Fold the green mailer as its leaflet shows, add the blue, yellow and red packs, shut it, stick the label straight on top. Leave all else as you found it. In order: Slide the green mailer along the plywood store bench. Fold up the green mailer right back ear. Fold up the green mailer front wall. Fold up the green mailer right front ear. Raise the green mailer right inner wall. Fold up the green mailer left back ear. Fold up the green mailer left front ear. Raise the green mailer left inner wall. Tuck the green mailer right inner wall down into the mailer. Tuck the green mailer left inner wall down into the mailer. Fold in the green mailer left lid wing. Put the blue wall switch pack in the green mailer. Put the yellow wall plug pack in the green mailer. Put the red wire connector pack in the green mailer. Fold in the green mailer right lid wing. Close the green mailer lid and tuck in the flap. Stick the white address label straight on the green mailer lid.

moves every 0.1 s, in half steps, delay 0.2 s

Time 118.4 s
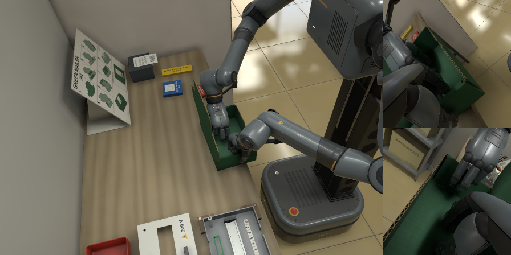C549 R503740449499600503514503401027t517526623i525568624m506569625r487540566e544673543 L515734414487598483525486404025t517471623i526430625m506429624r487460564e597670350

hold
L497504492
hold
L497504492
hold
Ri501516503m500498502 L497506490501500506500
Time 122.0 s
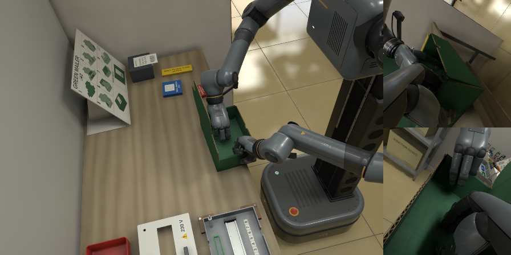C549 R503740448499600502512502401025t517526623i525567625m506568624r487540566e544673543 L515734412457590494525506403015t517464621i525431625m506433624r487458559e614668348

Ri499492497 L496502497495500491500t502490497i499508498m500506498
L494502499492500481500t500501500i500499500m500499500r500500501
L492504501489500472500t500502500i500498500m500498500
R498522514506500499500i500504501 L490504501488500470500t500502500i500498500m500497500
Rt500498501i501508503 L490504501488500470500i500499500
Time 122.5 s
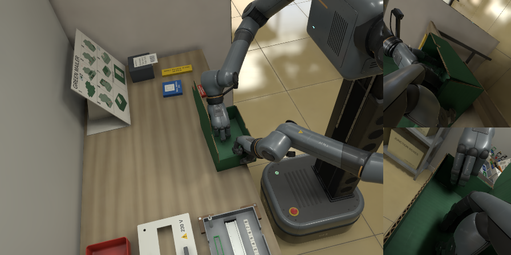C549 R503741448499600503513503401023t517526623i525562623m506569624r487540566e544673543 L515734412460591493525503403015t517464622i525432625m506433624r487458558e610668348

Ri501508502m500497502 L490502503490500470500
Ri501507502 L492502503493500479500
R498522512t500497501i501508502 Lm500501500
Ri501508502m500497502
Rt500497500i501509502m500497502
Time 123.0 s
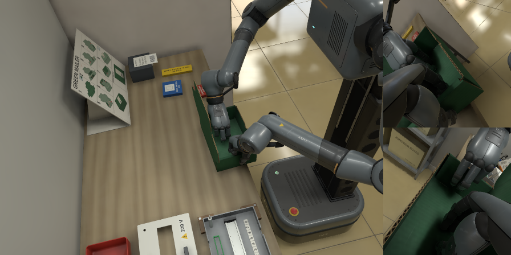C549 R503741448498600504513504401023t517527624i525563623m506570624r487540566e544673543 L514735412486598483524487404021t517466622i526428625m506430624r487458559e597669349

Ri501509502 Lt500505502i500502500m500499501r500501505
Rt500500499i501509502m500496502 Lt500502502r500502508
Ri501509501m500496501 Li500502499
Rt500501500i501509501 L498502498t500497500
Rt500501500 Lt500496500
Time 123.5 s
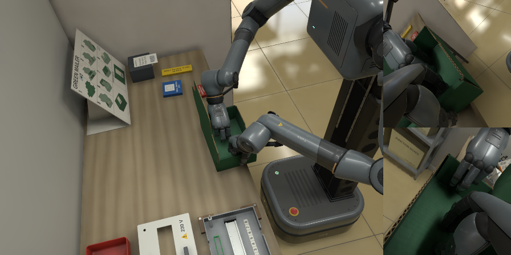C549 R503740448498600503514504401027t517524624i525566624m506569625r487540566e544673543 L515735412486598483524487404024t517469623i526429625m506429625r487459562e597669349

Lt500496500i500501500
Lt500497500i500499500
Lt500499500i500501500m500501500
Rm500496500 Lt502486495i499508498m500508497r500499500
Lt503473488i499515496m500514495r500499498
Ri500505501 Lt505466482i499518494m500517493r500500497
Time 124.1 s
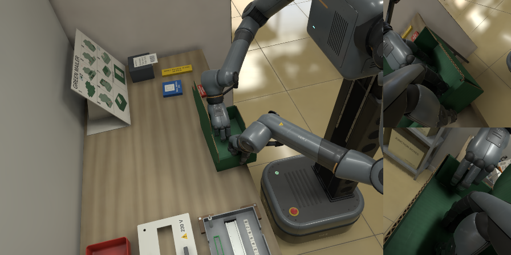C549 R503740448498600503514503401027t517525623i526569624m506569625r487540566e544673543 L515734412486597483524487404020t517466624i526429625m506429625r487460565e597669349

Ri500504502m500496500 Lt505468483i499517495r500500497
Rm500498500 L496504499t505468483m500515494r500500497
Rm500499500 Lm500513495r500499498
Ri500503501m500502500 L496502501r500499498
Rm500503500 L498500500503500504500i499511497m500510496r500499498
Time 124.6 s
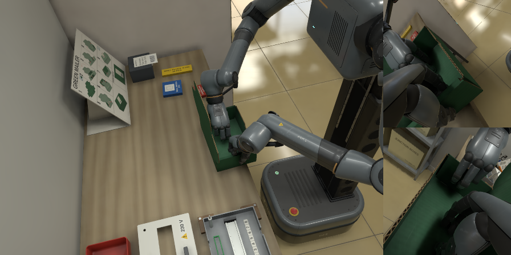C549 R503740449499600503513503401026t517525623i526570625m506565625r487540566e544673543 L515734412486597482524486404011t517462622i525434623m506435623r487458561e597669349

Ri500502501m500503500 L500500500508500513500m500508496
L500500500512500520500r500501499
L500500500509500521500t504472485r500501499
Ri500502501 L500500500509498521500t505470485i499511496m500511496
L500500498509500521500t505471485i499512496r500501498
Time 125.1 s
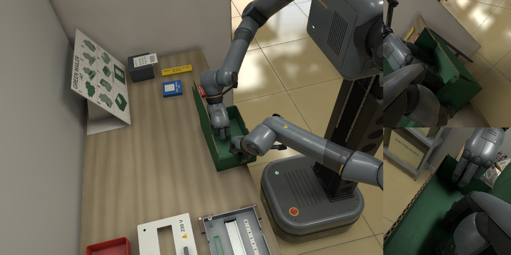C549 R503740449500600503513503401027t517525623i526569625m506568625r487540566e544673543 L515735411478596486524491403004t517459621i525438623m506438622r486456558e601668348

L500500498509500521500m500512495
Ri500501501 L500500498509500521500t504476488i499511497m500511495
L500500498506500517500t504482492i499508498m500509496
hold
hold
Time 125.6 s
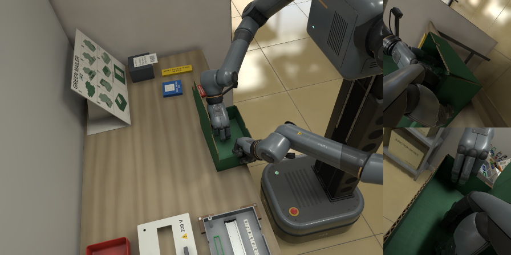C549 R503740448500600503513503401027t517525623i526569625m506568625r487540566e544673543 L515735410460591494525504403003t516457621i525437623m506436624r486457556e611667347

Lt504480492i499510497m500512495
Lt504477489i499512496m500513494
Ri500500501 Lt505474487i499514496m500515493
Ri500500501 L496500501t505472485i499515495m500516492
Ri500499500 Lt505476488i499513496m500514493
Lt504481492i499509497m500511495
hold
Lt504480491i499510497
L496500501500500498500m500512494
L496504501499500492500t504482492i499509497m500511495
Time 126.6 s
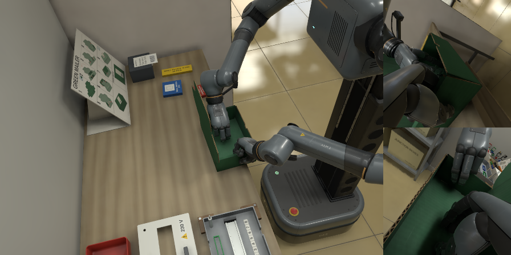C549 R503740448500600503513503401026t517525623i525569625m506568625r487540566e544673543 L515735410457590494524506403004t516457622i525437624m506436624r486457556e613667347

L494508501500500486500t503486494i500507498m500509496
L494510501500500484500t503488495i500506498m500508496
L494514501500500482500t503490496i500505499m500506497
Ri500499500 L494518501500500482500t503491497i500504499
L494520501501500480500t502491497i500503499m500504498
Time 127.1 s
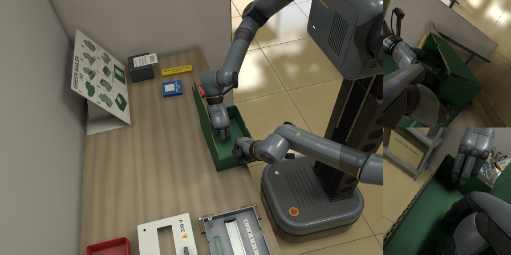C549 R503740448499600503513503401026t517525623i525569625m506568625r487540566e544673543 L515735411464593494524504403004t516458622i525437624m506437624r486457556e609666346

L496524499501500480500t502491497i500502499m500503499
L496526499501500480500t502490496
Ri500498500 L496526499
hold
Lt502489497m500501500
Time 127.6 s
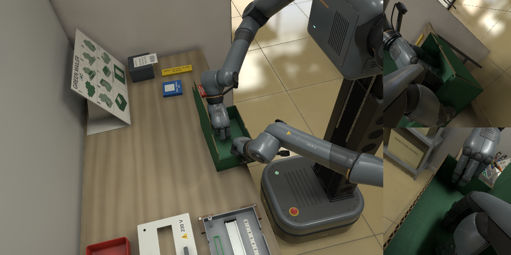C549 R503740448499600503513503401027t517525623i526569624m506568625r487540566e544673543 L515735411476597495524501403006t516460623i525438623m506438623r486457555e602665346

hold
Ri500497501
Rm500501500
R498522512 Lt503484494i500504499m500504499r500500502
R496520512502498498500 L496518499501500490500t505473487i499509497m500509496r500501503
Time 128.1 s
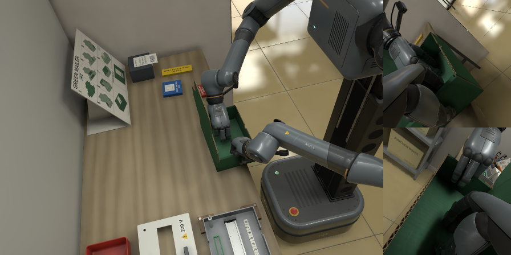C549 R503740448499600503513503401026t517525623i525569625m506568625r487540566e544673543 L515735411476597495524501403006t516461623i525438623m506439623r486457555e602666346

R494516511498498498500 L496514499502500488500t506466482i499513495m500512494
R493512509496498499500i500497499m500499500 L496508501502500488500r500500502
R493510507496498499500 L496504503502500488500t506466482i499513495m500512494
Lt506467482r500500501
Ri500500499 L498506502503498494500
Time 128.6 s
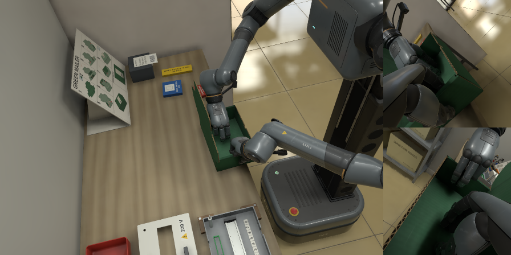C549 R503740449500600500514500401027t517525623i525569625m506569625r487540566e545673544 L515735411480598495523500403004t516459623i525439623m506439623r486457556e600665345

Rt499499501i500502500
hold
Rt499498501 L500506502
Rt498498501
R498508502 B502500500
Rt498497500 B512500500
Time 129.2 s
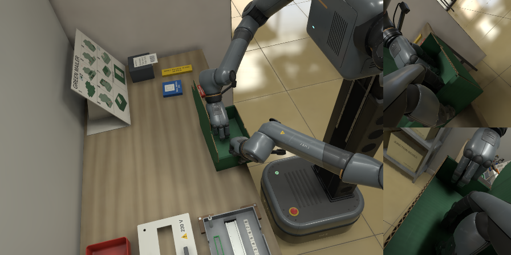C549 R502740449500600500514500401025t518527623i525568624m506568625r487540566e544673544 L514735412481598496523500403004t516460623i525439623m506440623r486457556e599665346

Rt498497500 B526500500
B535500501
B532500501
B518500501
hold
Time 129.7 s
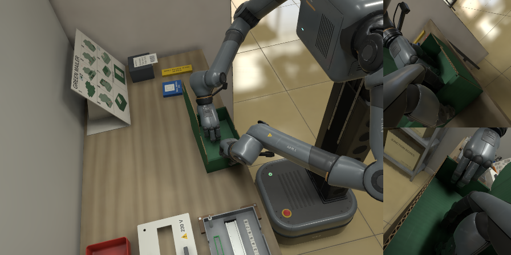C549 R491740447500600499514499401027t517525624i525568624m506568625r487540566e535673543 L503735410482598496523500403004t516459623i525439623m506440623r486457556e590665344

hold
Rt498499500
hold
hold
Rt500499501
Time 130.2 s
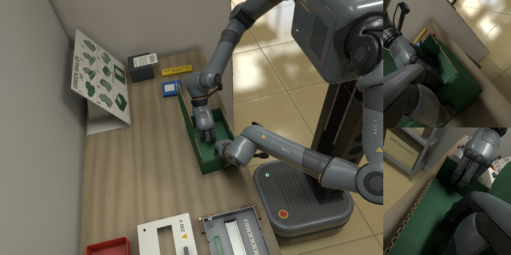C549 R489740447500600500514500401026t515525623i525568624m506568625r487540566e531673541 L501735410482598496523500403003t516459623i525439623m506439623r486457556e586665343

hold
Rt500499501
hold
R498502500500500500500t501498500i500501500m500501500 L498502500500500500500t506470485i499513495m500511495
R498496500t501492500i501507500m500507500 L498500500t502486495i500506498m500505498
R498488502498498498500t501484500i501512500m500512500 Lt500501500i500499500m500499500
